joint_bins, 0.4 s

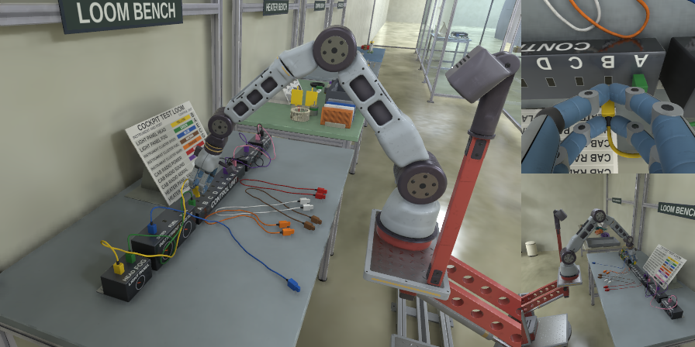R joints -7 35 99 -6 26 -78, 938 66 104, 35 -1 -94, 1 100 0, 0, tips 18 -4 147, 18 7 147, -18 9 147, -18 -9 147. Torso joints 415. Base. Camera 421 1015 679, 27 -86 -44, -94 -33 4

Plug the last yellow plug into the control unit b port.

128 132 130 128 122 129 0 128 128 128 128 128 128 128 128 128 128 128 128 128 128 128 128
